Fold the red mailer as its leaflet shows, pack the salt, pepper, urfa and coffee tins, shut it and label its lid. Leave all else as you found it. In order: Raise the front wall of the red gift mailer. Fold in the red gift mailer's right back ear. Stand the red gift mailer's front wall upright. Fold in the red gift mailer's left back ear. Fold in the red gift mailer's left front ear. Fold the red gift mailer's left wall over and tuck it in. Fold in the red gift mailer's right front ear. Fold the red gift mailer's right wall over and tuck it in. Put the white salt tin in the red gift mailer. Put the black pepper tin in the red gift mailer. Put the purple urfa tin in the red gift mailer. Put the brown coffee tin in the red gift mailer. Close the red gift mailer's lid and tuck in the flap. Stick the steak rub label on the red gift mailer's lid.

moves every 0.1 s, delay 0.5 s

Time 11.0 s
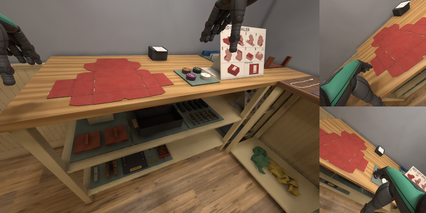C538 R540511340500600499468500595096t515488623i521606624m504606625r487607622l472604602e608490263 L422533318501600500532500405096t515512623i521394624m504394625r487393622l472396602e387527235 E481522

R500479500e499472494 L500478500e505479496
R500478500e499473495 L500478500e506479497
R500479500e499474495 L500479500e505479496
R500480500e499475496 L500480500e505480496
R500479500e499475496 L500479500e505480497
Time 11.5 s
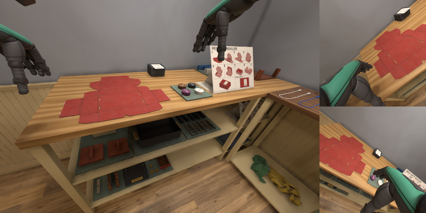C534 R537513347500600500467500595096t515488623i521606624m504606625r487607622l472604602e604490268 L420535325501600500532500405096t515512623i521394624m504394625r487393622l472396602e388532241 E481522

R500478500e499474496 L500479500e505480497
R500478500e498474496 L500478500e505479497
R500479500e498476497 L500479500e505480497
R500480501e499477497 L500479500e505480498
R500479501e499476497 L500479500e505480498
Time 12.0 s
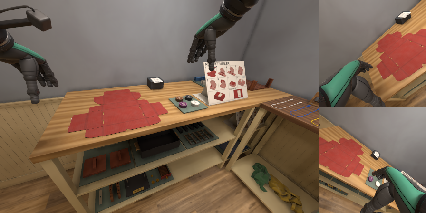C531 R534517353500600500467500594096t515488623i521606624m504606625r487607622l472604602e600491272 L417538331500600500533500405096t515512623i521394624m504394625r487393622l472396602e389536245 E481522

R500478501e498475497 L500478500e505480498
R499479500e498476497 L500480500e505480498
R500480500e499477498 L500480500e505481499
R500479500e499477498 L500479501e505480499
R500478501e499477498 L500479501e505480499
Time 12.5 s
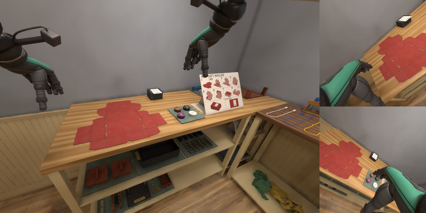C528 R532519359500600500467500594096t515488623i521606624m504606625r487607622l472604602e597491276 L415541336500600500533500405096t515512623i521394624m504394625r487393622l472396602e390538249 E481522

R500479500e498477499 L500480500e505481499
R500480500e499477499 L500480500e505482499
R499479500e498476499 L500478500e506480500
R499479501e498477500 L500478500e506481501
R500481501e499478500 L499481500e505483501
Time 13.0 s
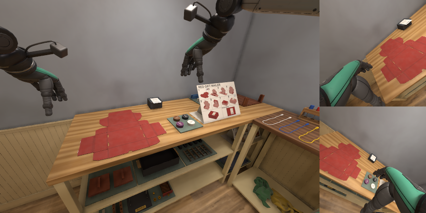C526 R531521364500600500467500594096t515488623i521606624m504606625r487607622l472604602e595492280 L413543341500600500533500406096t515512623i521394624m504394625r487393622l472396602e391541253 E481522

R500485501e501480500 L500486501499500500500e504486500
R500490501499500500500e501485500 L500490501e504491501
R500495500 Le503498501
hold
R500499500
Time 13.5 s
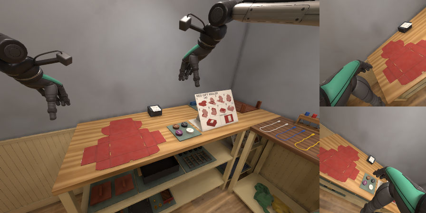C524 R529523368500600500467500594096t515488623i521606624m504606625r487607622l472604602e593493283 L412545344500600500533500406096t515512623i521394624m504394625r487393622l472396602e392544256 E481522

hold
hold
hold
E504510
E514535
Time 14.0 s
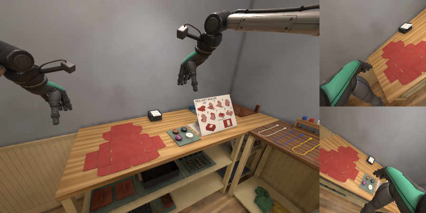C523 R528526370500600499467501594096t515488623i521606624m504606625r487607622l472604602e592494285 L411548346500600499533499406096t515512623i521394624m504394625r487393622l472396602e393547258 E481522

E527565
E537588
E538590
E529570
hold
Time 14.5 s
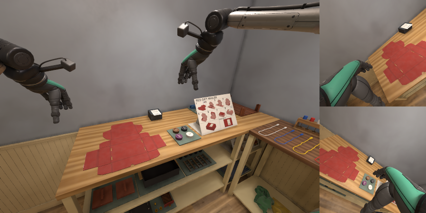C524 R529525369500600499467501595096t515488623i521606624m504606625r487607622l472604602e592493284 L412547347500600499532499405096t515512623i521394624m504394625r487393622l472396602e394547259 E481523

hold
hold
hold
hold
hold
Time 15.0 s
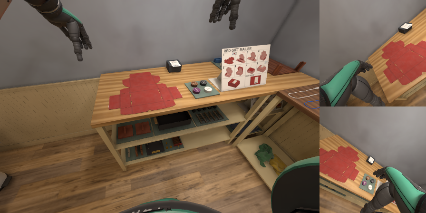C546 R552516367500600499483501599096t515488623i521606624m504606625r487607622l472604602e601484272 L433538363500600499517499401096t515512623i521394624m504394625r487393622l472396602e400538279 E490545

hold
B502499501
B507496502
B515492504
B523488506
B530485508
B535483509
B538481510
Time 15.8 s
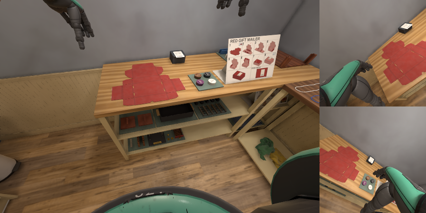C548 R554515366500600499484501599096t515488623i521606624m504606625r487607622l472604602e601484271 L435538364500600499515499401096t515512623i521394624m504394625r487393622l472396602e401537281 E491547

B539480511
B538480511
B536482510
B532484509
B527486507
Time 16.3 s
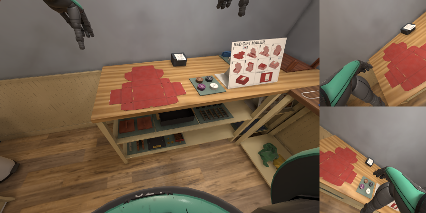C548 R554515366500600499484501599096t515488623i521606624m504606625r487607622l472604602e601484271 L435537364500600499515499401096t515512623i521394624m504394625r487393622l472396602e401537281 E491547

B520489506
B513493504
hold
hold
hold
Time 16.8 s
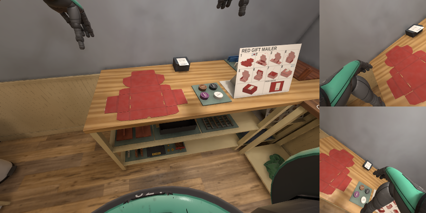C549 R554516366499600499484501599096t515488623i521606624m504606625r487607622l472604602e601484271 L435538364500600499515499401096t515512623i521394624m504394625r487393622l472396602e401537281 E491547

hold
hold
hold
hold
hold
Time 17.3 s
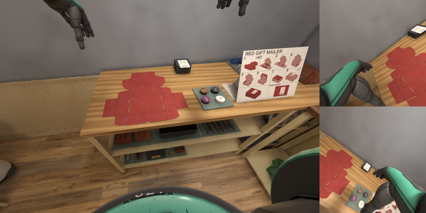C549 R554516366499600499484501599096t515488623i521606624m504606625r487607622l472604602e601484270 L435538364500600499515499401096t515512623i521394624m504394625r487393622l472396602e401537281 E491547

hold
hold
hold
L501504502
L505518506499499500500
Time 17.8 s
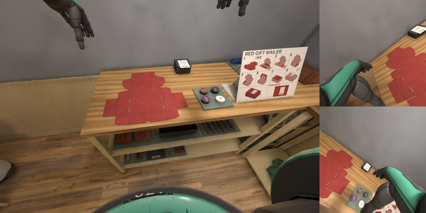C549 R554516366500600499484501599096t515488623i521606624m504606625r487607622l472604602e601484271 L435538364500600499515499401096t515512623i521394624m504394625r487393622l472396602e401537281 E491547

L511542512498498500500
L520569516498497501500
L528593515497497501500
L535609508497498501500
L541616498497500500500
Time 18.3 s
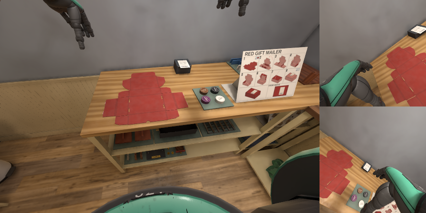C548 R554515366500600499484501599096t515488623i521606624m504606625r487607622l472604602e601484271 L435538365500600499515499401096t515512623i521394624m504394625r487393622l472396602e401537281 E491547

L545612487498501499500
L544598479499502498500
L537577476500503498500
L527551480500503498500
L514526489
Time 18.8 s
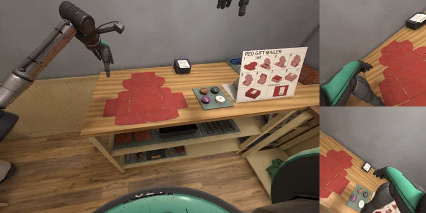C548 R554515366500600499484501599096t515488623i521606624m504606625r487607622l472604602e601484271 L445575370499600494519495402096t515512623i521394624m504394625r487393622l472396602e406553281 E491547

hold
L500501499
hold
hold
L500499500
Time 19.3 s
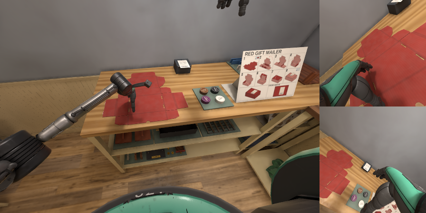C548 R554515366500600499484501599096t515488623i521606624m504606625r487607622l472604602e601484271 L465620361501600492515492402096t515512623i521394624m504394625r488393622l472396602e414573275 E491547

hold
hold
L500499500
hold
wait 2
R501500500
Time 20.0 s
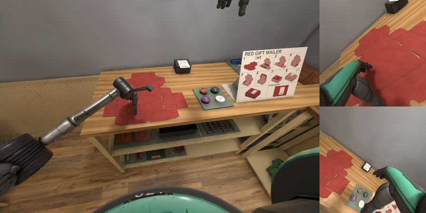C548 R554515366500600499484501599096t515488623i521606624m504606625r487607622l472604602e601484271 L466622360501600492515492401096t515512623i521394624m504394625r487393622l472396602e414574274 E491547

R506499500
R515499500501501500500
R527499501502502500500
R538500500503502500500
R548502499503503500500 L501499500
R556506498503503500500e523520484
R561512497503503501500e525525483
R562519495502502501500e526531483 L500500500
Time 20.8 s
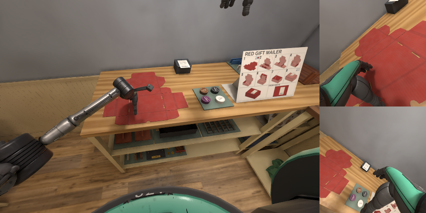C548 R558515366500600500485500599096t515488623i521606624m504606625r487607622l472604602e603484270 L466622360501600492515492401096t515512623i521394624m504394625r487393622l472396602e414574274 E491547

R561528494502501501500e526538484
R557537494501499501500e524545485
R548546495501497502500e521551489
R536554497500495502500e516555493
R523564501499495502500e510557501
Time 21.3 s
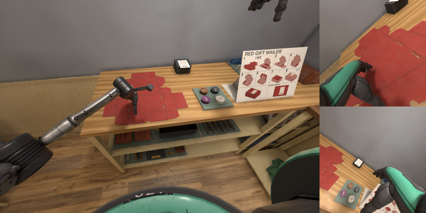C548 R584519366498600505490494599096t515488623i521606624m504606625r487607622l472604602e613494263 L466621360501600492515492401096t515512623i521394624m504394625r487393622l472396602e414574274 E491547

R514575507496499503500e504554505 Le500501500
R506582512494505503500e499545508
R497582514493508502500e495539512
R488582512493508500500e493536513
R477574512494505500500e490532516
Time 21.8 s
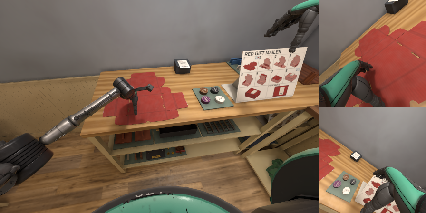C548 R609541364494600507486492599096t515488623i521606624m504606625r487607622l472604602e625518257 L466622360501600492515492401096t515512623i521394624m504394625r487393622l472396602e414574274 E491547

R469569512495502499500e488529518
R463561512496500498500e486525520
R459555510497498497500e485522520
R458545509498497496500e485518519
R459538508499496496500e485514518
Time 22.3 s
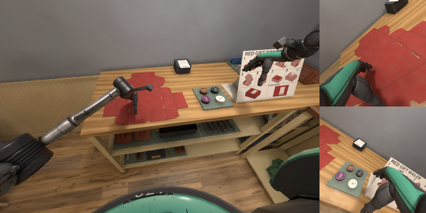C548 R608581369490600498494502600096t515488623i521606624m504606625r487607622l472604602e624541262 L466621360501600492515492401096t515512623i521394624m504394625r487393622l472396602e414574274 E491547

R461531506500496496500e486512517
R465524505501496497500e488508514
R471519504501496497500e489507512
R478513503501496497500e491505510
R484509501e494503506
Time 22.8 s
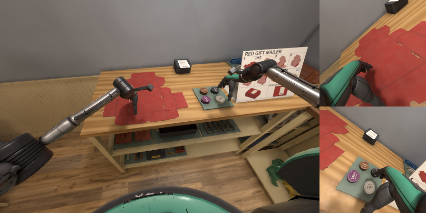C548 R588610374495599491492509599096t515488623i521606624m504606625r487607622l472604602e617554272 L466622360501600492515492401096t515512623i521394624m504394625r487393622l472396602e414574274 E491547

R491505501e497501503
R497501500
hold
hold
hold
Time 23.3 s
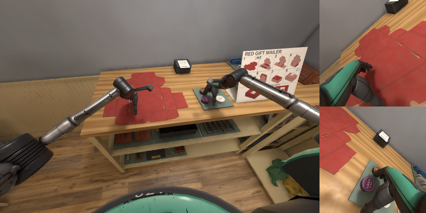C548 R574621376501600491485509599096t515488623i521606624m504606625r487607622l472604602e611559279 L466622360501600492515492401096t515512623i521394624m504394625r487393622l472396602e414574274 E491547

R492486503t500503501i500497501m500497500r500497500l500498501 L484497512t500497501i500503501m500503500r500503500l500502501
R481474507t500505501i500495501m500495500r500495500l500497502 L467494524t500496501i500505501m500505500r500505500l500503502
R466477517m500495500r500495500 L457492530t500495501m500505500r500505500
R456492525m500499500r500496500l500498501 L457494528i500502500m500501500r500504500l500502501
R451501530t500510502i500495501m500498500r500498500l500498501 L457498524500500500500t500490502i500505501m500502500l500502501
R451502530t500501500i500499500m500498500l500499500 L457500521t500499500i500501500m500502500l500501500
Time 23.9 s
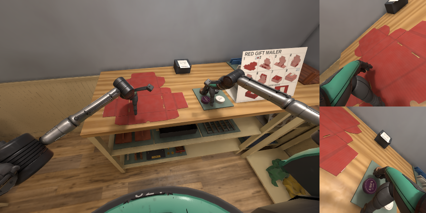C548 R572622376501600491485509599096t515488623i521606624m504606625r487607622l472604602e610559280 L466622360501600492515492401096t515512623i521394624m504394625r487393622l472396602e414574274 E491547

R452505526l500499500 L458502516l500501500
R454510522 L459503513
R456515516 L459505511
R460517511 L461505510
R474512506 L475504506
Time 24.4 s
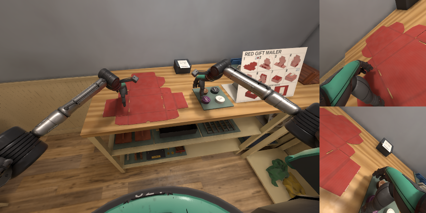C548 R555615386501600491485509598091t515495625i521599626m504601625r488600622l472600604e598562291 L448619373502600491515491402090t515505625i521401626m504399625r488400622l472400604e412569276 E491547

hold
L500499500
hold
R501500500
hold
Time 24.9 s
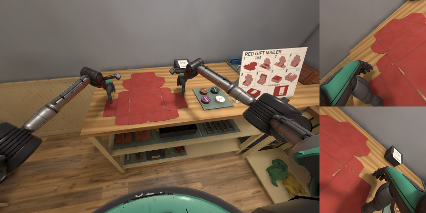C548 R532621396501600491485509598091t515494624i521599625m504600625r488600622l472599604e577564302 L426622380502600491515491402090t515506624i521401625m504400625r488400622l472401604e410566277 E491547

L499501500
hold
hold
hold
R500507500 L500507500
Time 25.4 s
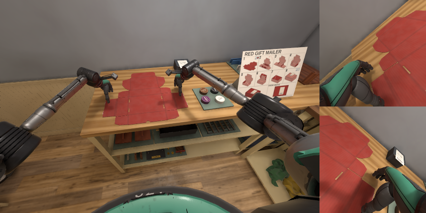C548 R530622397501600491485509599091t515494624i521599625m504600625r488600622l472599604e574565303 L424622381501600492515492401090t515506624i521401625m504400625r488400622l472401604e410566278 E491547

R499515501 L500515500
R499519501 L499519501
R499517501500499500500 L499517501
R500513501 L500513500
R499509500 L500509499
